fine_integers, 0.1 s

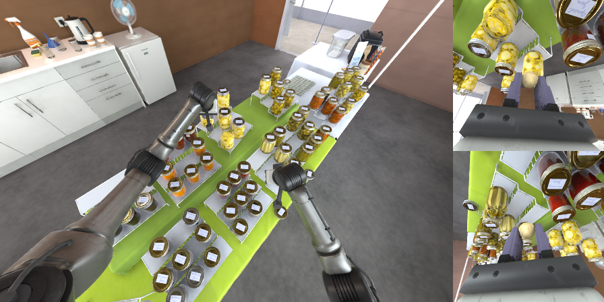R 564 -18 307, 38 20 -91, -46 89 0, 26. L 683 363 408, 38 19 -91, -46 89 0, 26. Base. Head 27 55. Camera 224 33 902, 51 26 -82, 45 -89 0
56449,-1818,30662,-6416,26343,1450,2562,68268,36340,40771,-6406,26362,1415,2592,0,0,0,4694,9614

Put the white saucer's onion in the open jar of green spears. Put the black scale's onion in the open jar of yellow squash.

60791,-3994,30097,-6403,26308,1437,2398,70150,33943,39855,-6393,26350,1402,2438,-11,10,1,4666,9639
